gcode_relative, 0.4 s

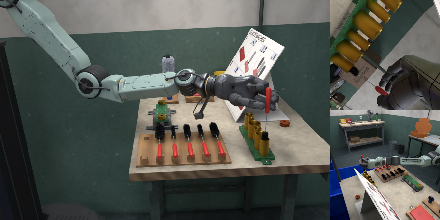R 887 -272 1012, 47 -88 2, 88 47 -3, 18, tips 19 38 148, 31 75 150, 8 75 150, -14 50 73. Base. Camera 713 -1136 1349, -11 92 -38, 99 10 -5

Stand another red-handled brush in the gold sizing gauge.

G91 G1 X-20.7 Y23.4 Z-1.6 A3.3 B1.0 C-0.9 S18.4
M100 (ring) 0.0 -0.8 4.7
